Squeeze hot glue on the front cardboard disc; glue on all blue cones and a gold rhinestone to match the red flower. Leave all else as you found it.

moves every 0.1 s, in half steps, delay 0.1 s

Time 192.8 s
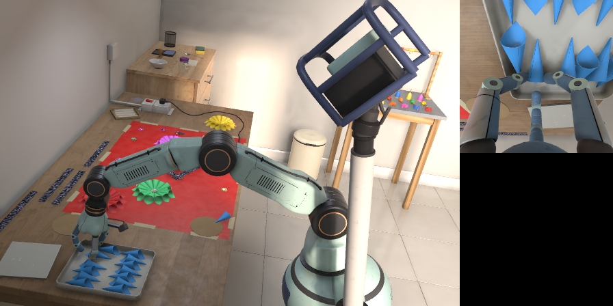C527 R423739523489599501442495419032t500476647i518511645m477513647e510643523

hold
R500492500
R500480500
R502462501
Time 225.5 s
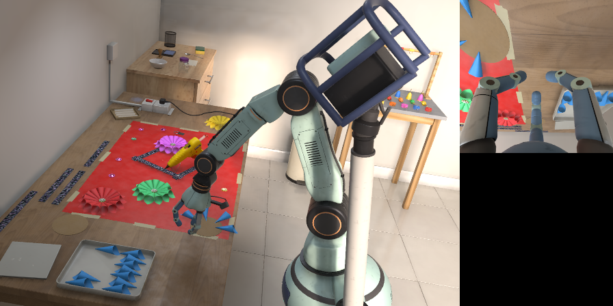C527 R488725544484599502443492418038t500473647i523513646m476514647e552598529

R376502412499500497500
R374502411497498497500
R378502413
R374502411498500499500
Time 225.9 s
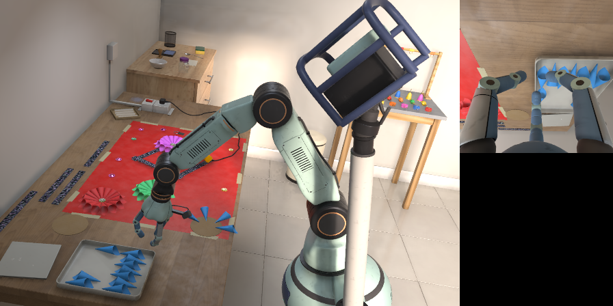C527 R461725525487599502444494418038t500473647i523513646m476514647e535610523

R374502411499500497500
R377506414
R385512420498500499500
R409528436
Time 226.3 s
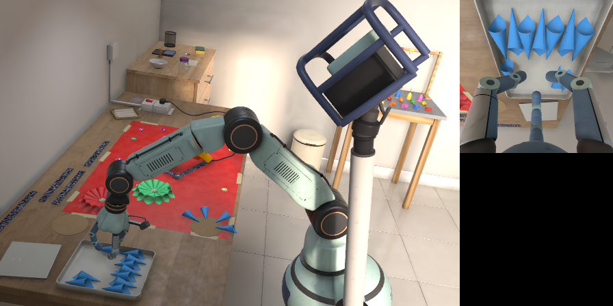C527 R434726506489599502443496418038t500473647i523513646m476514647e517630515

R436544455498498499500
R468538479
R488526493
R498512499
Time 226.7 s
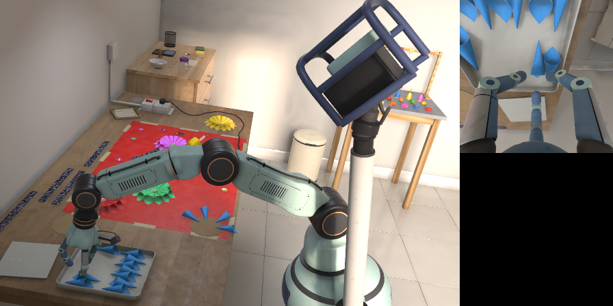C527 R422733498490600502444496417038t500473647i523513646m476514647e510645511

hold
hold
hold
R503510508499504502500
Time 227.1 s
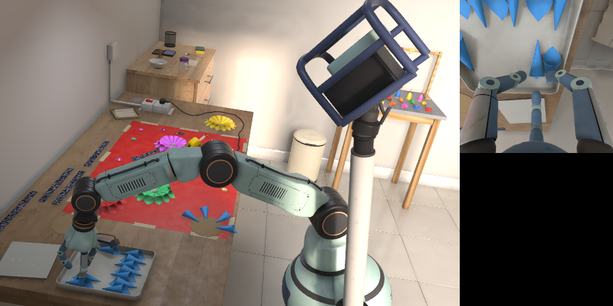C527 R422734498490599501444495417038t500473647i523513646m476514647e510645511

R507520514499506502500
R504520517498508499500
R500514515498510499500
R500512515500512500500
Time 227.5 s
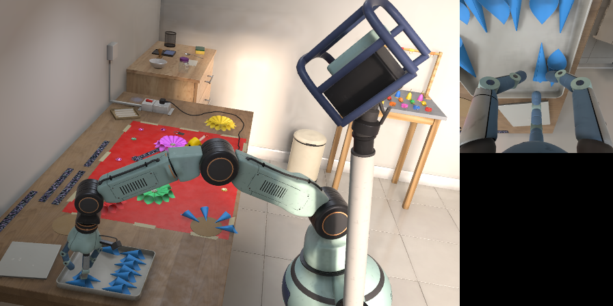C527 R423737501490599501440494420038t500473647i523513646m476514647e510644513

R499508514500512500500
R497506514500510500500
R497504512500508500500
R498504506
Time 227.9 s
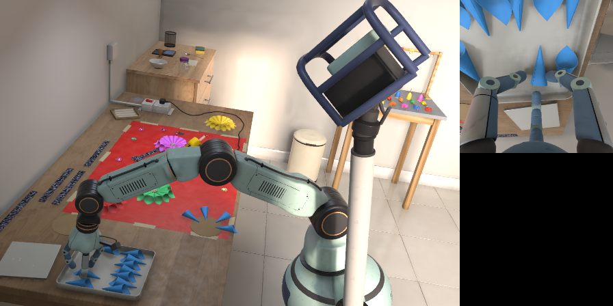C527 R422739504490599502434494425038t500473647i523513646m476514647e509645514

R496504499500502500500
R493504495
R494504498
hold
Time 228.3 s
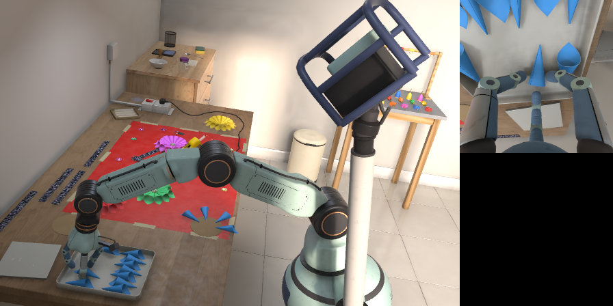C527 R421740504490599502432494427038t500473647i523513646m476514647e509647514

R498500499
hold
hold
R495500502500504500500
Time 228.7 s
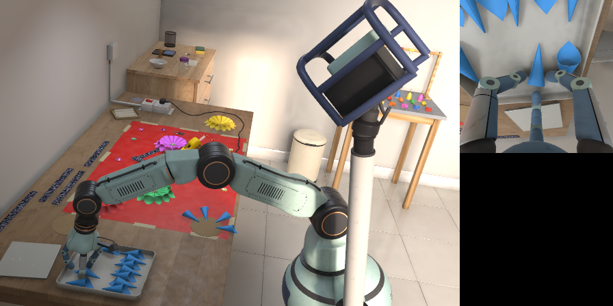C527 R421740504490599502432494426038t500473647i523513646m476514647e509647513

R492498503502510501500
R492500503502510501500
R491500501500510500500
hold
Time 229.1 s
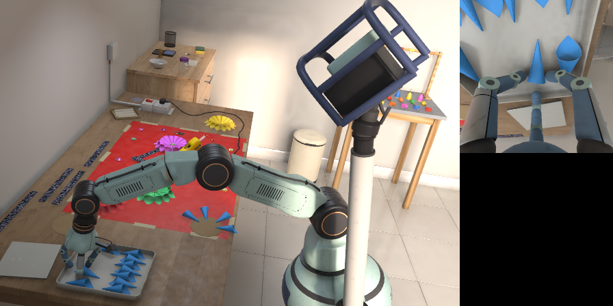C527 R420740504490599503428495431038t500473647i523513646m476514647e508650513

hold
hold
Rt500502501i499499501
Rt500502500i497498499
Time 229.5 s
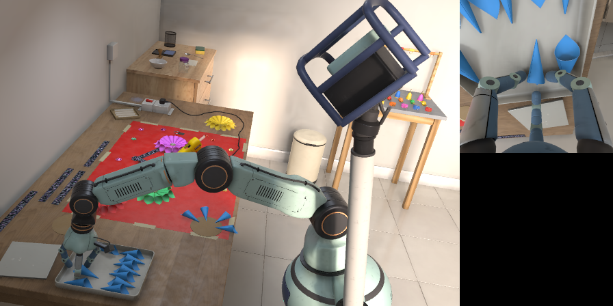C527 R419740504490599503427495432038t500473647i523513646m477514647e508650513

Rt500502500
Rt500503500i496498499
Ri497498499
Rt500503500i497498499
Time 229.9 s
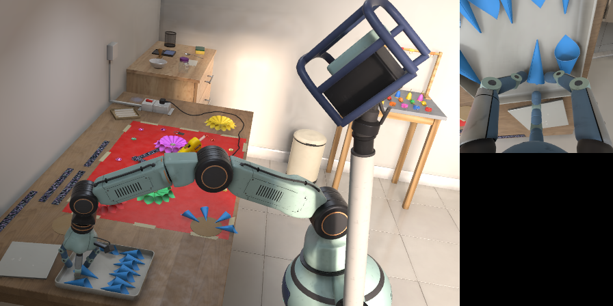C527 R419740504490599503427495432034t500475647i520511646m477514647e508650513

Rt500503500i497498499
hold
hold
hold
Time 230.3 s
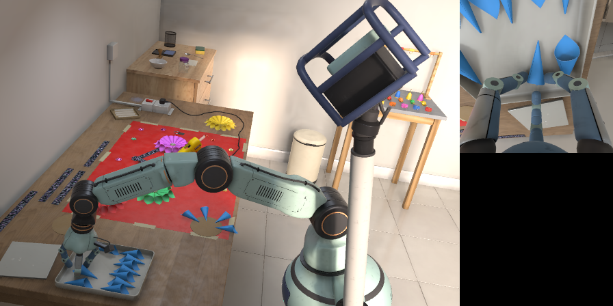C527 R419740504490599503427495432032t500477648i518511646m477514647e508650513

R500492500i498497499
R500480500
R500462500
R507448505500498500500
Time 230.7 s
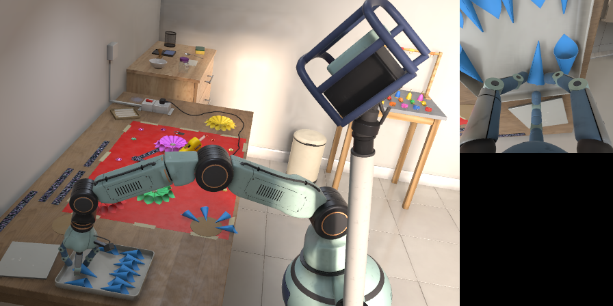C527 R419737504490599503427495432032t500477648i518511645m477514647e508648513

R527446524500494500500
R552452549500488500500
R579468577501482498500
R600486596501476498500
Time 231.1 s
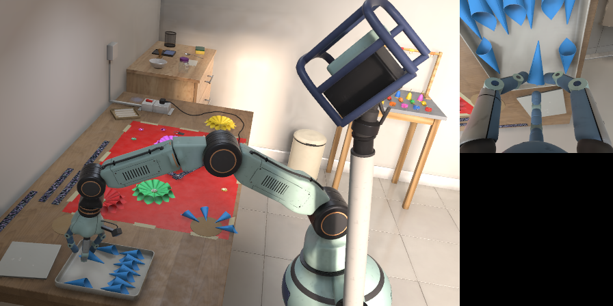C527 R427726512489599503432494427032t500477648i518511645m477514647e517630519

R608498601501472498500
R611500605501470498500
R613500605501468498500
R614502608501466498500
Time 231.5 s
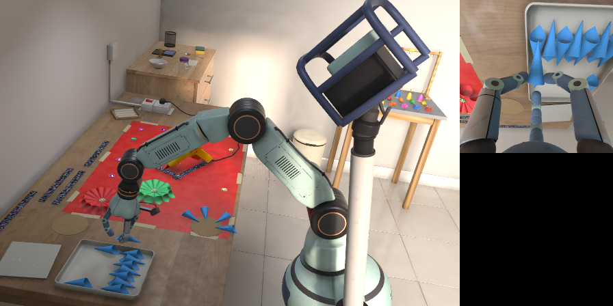C527 R451725534489599500449494414032t500477648i518511645m477514647e532612529

R612502607501468496500
R611502605501470496500
R605508598501474498500
R594520589501476498500
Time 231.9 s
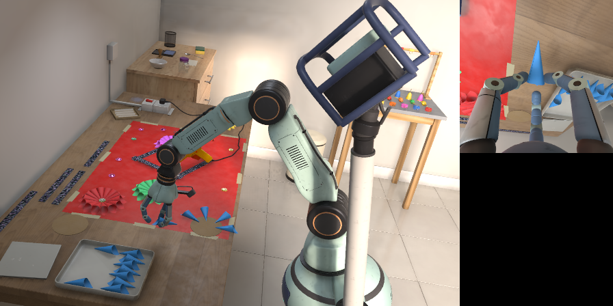C527 R476725557489599497471494405032t500477648i518511645m477514647e545604537

R564542562501482498500
R533558535501488498500
R514548514
R503526503503498499500
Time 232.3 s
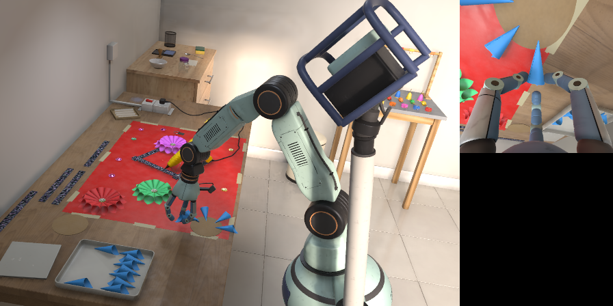C527 R488735568490599496482494402032t500477648i518511645m477514647e543606543

R501510498
hold
hold
R499510502500498500500
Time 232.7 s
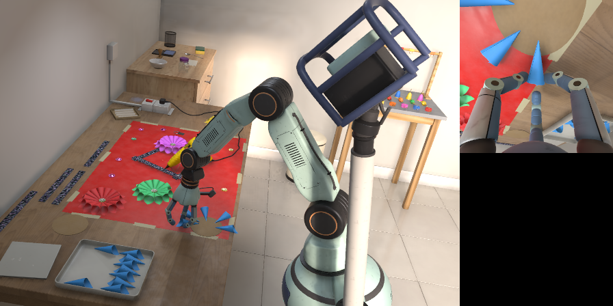C527 R488737568490599497482495402032t500477648i518511645m477514647e542607543

R499516502500496500500
R499518502
R500514500
R500510500
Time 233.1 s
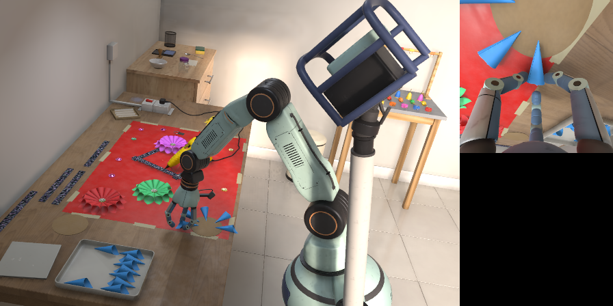C527 R488740569490599497484495401032t500477648i518511645m477514647e540609544

hold
hold
Ri499498499
Rt500501500i499499500
Rt500499500i501501500m499501500
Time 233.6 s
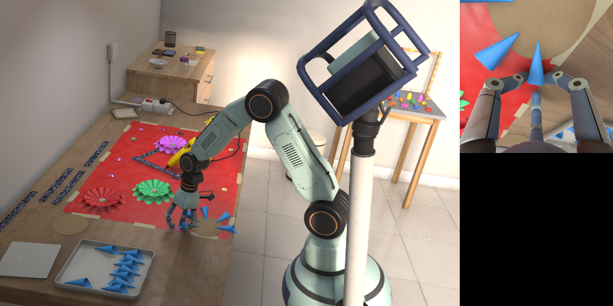C527 R488741569490599497484495401032t500477648i518511645m477514647e540609544

R500498500t500496500i503502500m497502500
R500492500m499501500
R500484500m501499500
R500468500t500498499i502500501
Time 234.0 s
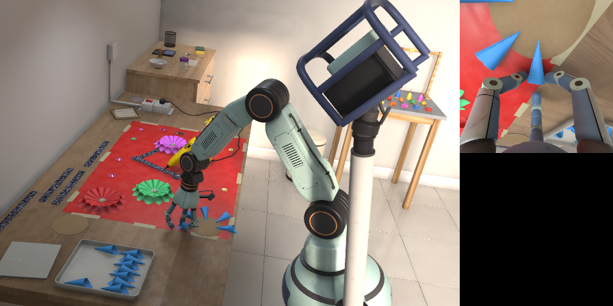C527 R488739569490599497484495401038t500473648i521513645m475515647e541608543

R498454499t500499499i502500501
R485446490499504502500t500500499
R468448477499510502500
R441462455499516502500
